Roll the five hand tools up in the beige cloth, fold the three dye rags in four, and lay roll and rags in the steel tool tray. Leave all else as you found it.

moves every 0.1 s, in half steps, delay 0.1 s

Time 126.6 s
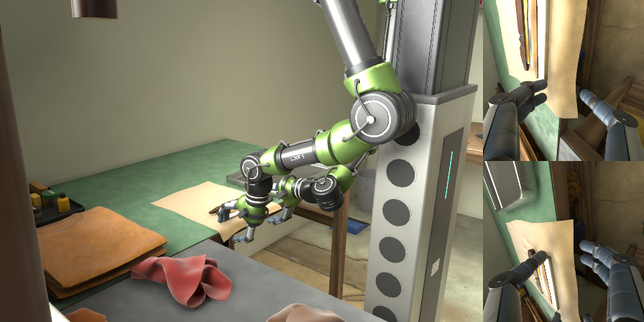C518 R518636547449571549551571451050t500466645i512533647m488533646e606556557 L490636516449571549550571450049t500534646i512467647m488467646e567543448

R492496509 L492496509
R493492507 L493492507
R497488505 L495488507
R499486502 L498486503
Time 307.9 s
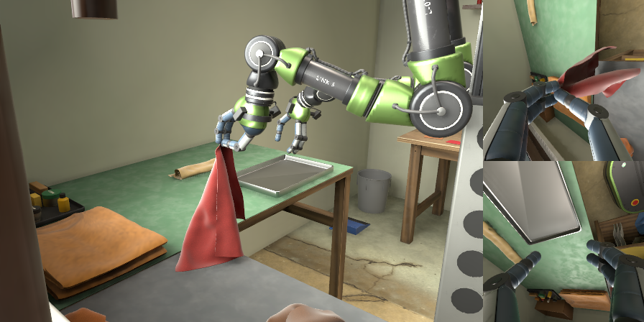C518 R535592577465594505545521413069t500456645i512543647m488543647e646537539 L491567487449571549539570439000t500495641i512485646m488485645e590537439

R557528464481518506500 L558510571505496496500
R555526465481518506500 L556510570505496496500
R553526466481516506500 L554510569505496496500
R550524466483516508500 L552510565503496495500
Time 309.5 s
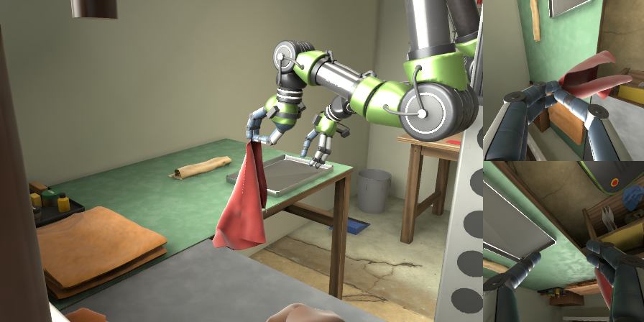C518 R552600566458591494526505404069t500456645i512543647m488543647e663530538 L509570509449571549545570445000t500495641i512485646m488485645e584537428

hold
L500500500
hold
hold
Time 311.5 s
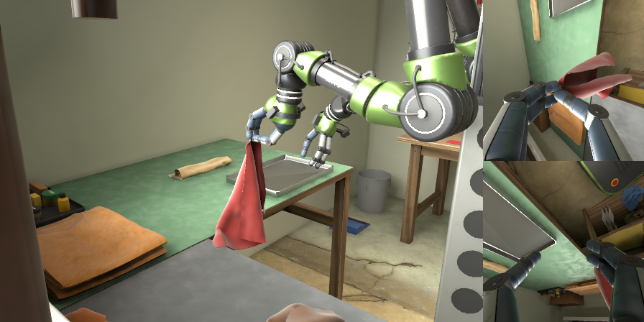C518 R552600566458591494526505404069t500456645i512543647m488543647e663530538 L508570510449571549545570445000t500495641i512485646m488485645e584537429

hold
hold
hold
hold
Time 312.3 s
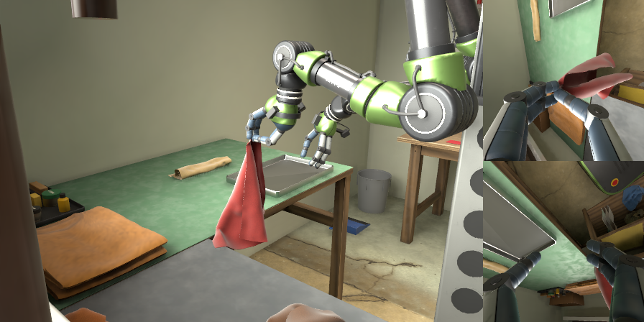C518 R552600566458591494526505404069t500456645i512543647m488543647e663530538 L508570510449571549545570445000t500495641i512485646m488485645e584537429

hold
hold
hold
hold
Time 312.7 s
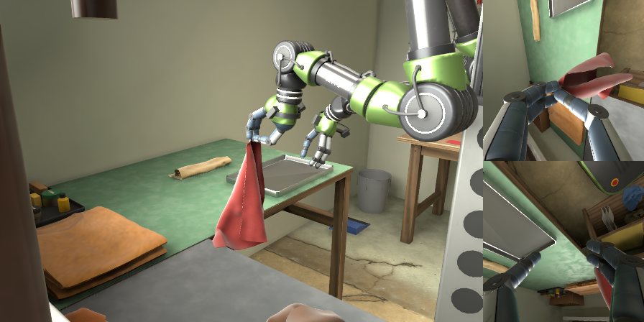C518 R552600566458591494526505404069t500456645i512543647m488543647e663530538 L508570510449571549545570445000t500495641i512485646m488485645e584537429

hold
hold
hold
hold
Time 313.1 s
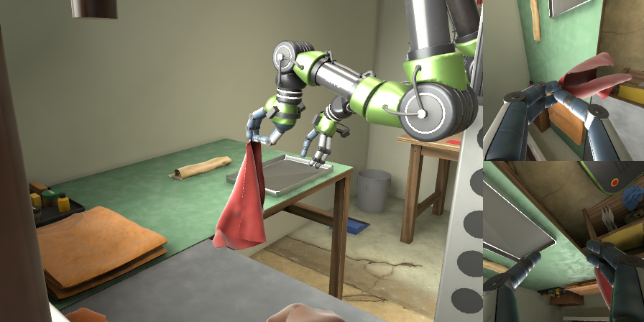C518 R552600566458591494526505404069t500456645i512543647m488543647e663530538 L508570510449571549545570445000t500495641i512485646m488485645e584537429

hold
hold
R500500493499500502500t500505500i500495500m500495500 L502498501500498500500
R500502486498500503500 L503498502502496501500
R499504473495500507500t500505500i500495500m500495500 L505496506502494501500
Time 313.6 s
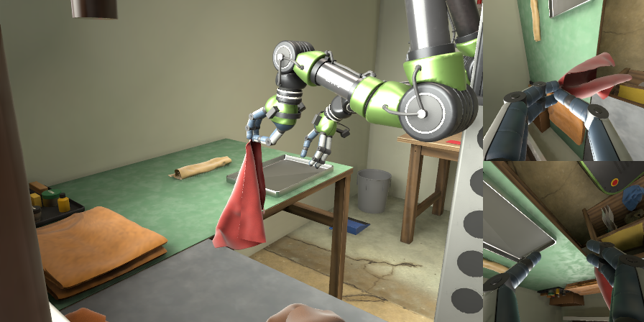C518 R552600565458591494526505404068t500457645i512542647m488543647e663530539 L509570510449571549545570445000t500495641i512485646m488485645e584537429

R499508463494498508500t500501500i500499500m500499500 L507494507503492499500
R498510453493498510500t500505500i500496500m500496500 L509492508503490499500
R497510447492498512500t500502500i500498500m500497500 L509490511503488499500
R499510446491498513500t500504500i500497500m500497500 L509490511503486499500
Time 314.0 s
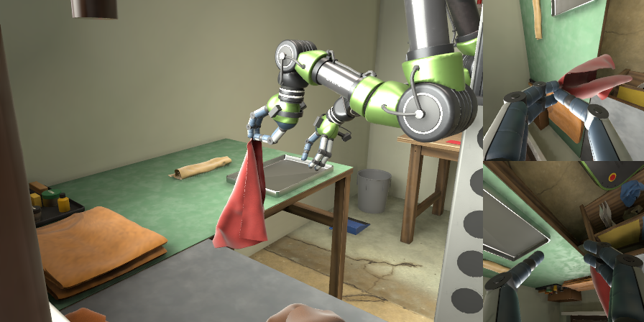C518 R552601560454589491526504404059t500462645i512538647m488538647e664529542 L509569511447570547547571447000t500495641i512485646m488485645e583537428

R497512444491498513500t500499500i500499500m500499500 L511490512503486499500
R497514444491498513500t500499500 L509492511503486499500
R494514445493500514500 L511492512503486499500
R490518447493502517500 L509492511503486499500
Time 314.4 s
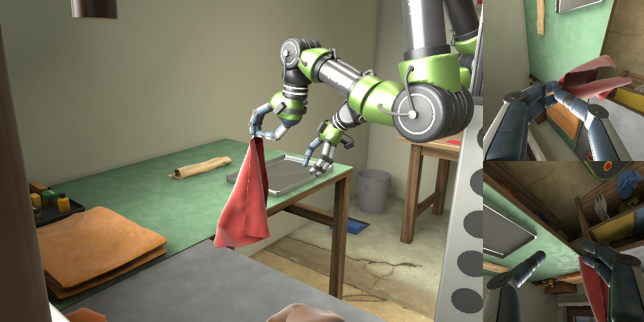C518 R551603551448584487527501404055t500463645i512536647m488536647e666529551 L511568513443570544551572453000t500495641i512485646m488485645e581537428

R485522451494506520500 L509492511503488499500
R481526453494508523500 L509490511503488499500
R478526454494508523500 L509490511503488499500
R477528455496508524500 L509490511503486499500
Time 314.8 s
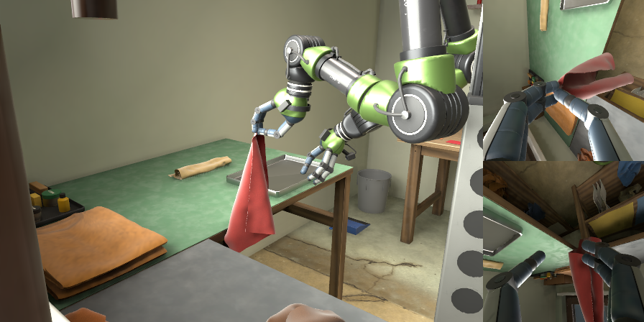C518 R548606543439578485524500403056t500463645i512536647m488536647e662530560 L512567515440569541555572457000t500495641i512485646m488485645e579537428

R477528455496510524500 L509492511503486499500
R477530455496510524500 L510492510503486499500m500509497
R476528454495510525500 L510492510503486499500
R476528454495510525500 L510490510503488499500i500510496
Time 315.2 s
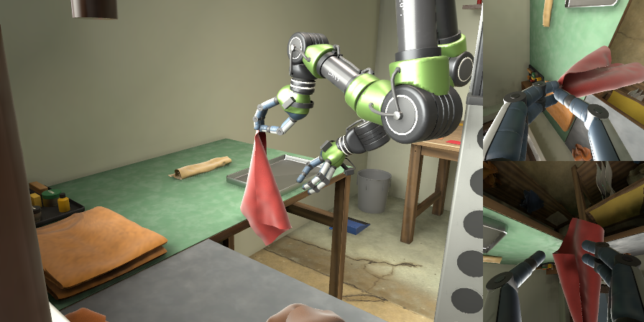C518 R544611535428569487519501402056t500463645i512536647m488536647e652533566 L514565517437569537558573463000t500495641i512485646m488485645e577538429

R477528455496508524500 L511490512503488499500
R478528458494508523500 L509490511503488499500
R480526459495508521500 L509492511502488501500
R484520467496506517500 L507494507500490500500
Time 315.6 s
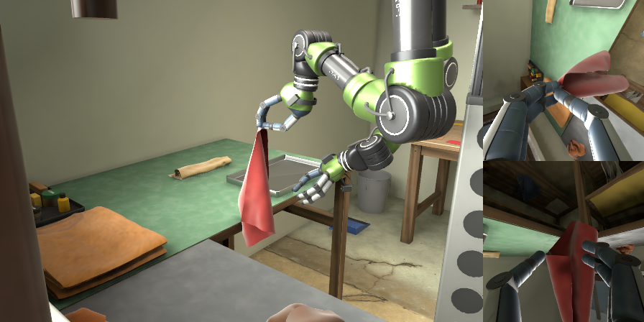C518 R540616528419557489513501401056t500463645i512536647m488536647e641536564 L515564518435568533561573469000t500495641i512485646m488485645e575538431

R488514475498504513500 L507496505500494500500
L505498503501496498500
L503498502
hold
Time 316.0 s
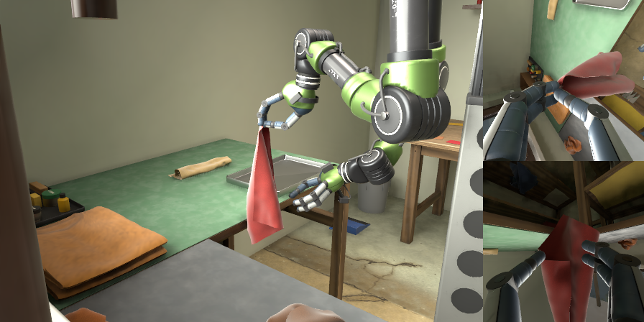C518 R537618524414550491510500401056t500463645i512536647m488536647e635538561 L516563519433568530562573472000t500495641i512485646m488485645e573539432

hold
hold
hold
hold
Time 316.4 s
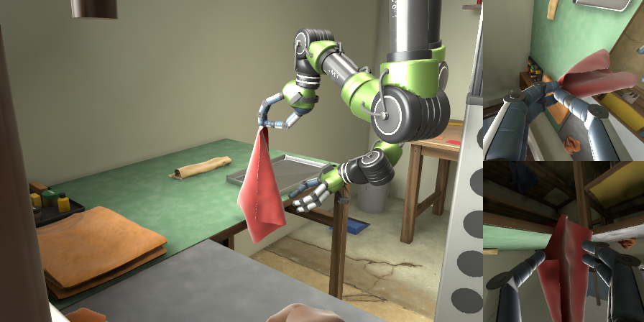C518 R537618524414550491510500401056t500463645i512536647m488536647e634538561 L516563520434568530563573472000t500495641i512485646m488485645e573539432

hold
hold
hold
hold
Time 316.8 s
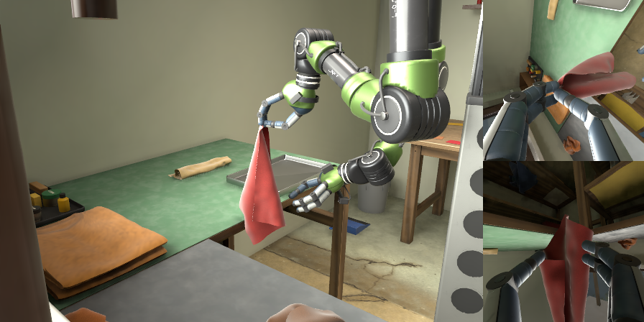C518 R537618524414550491510500401056t500463645i512536647m488536647e634538561 L516563520434568530563573472000t500495641i512485646m488485645e573539432

hold
hold
hold
hold
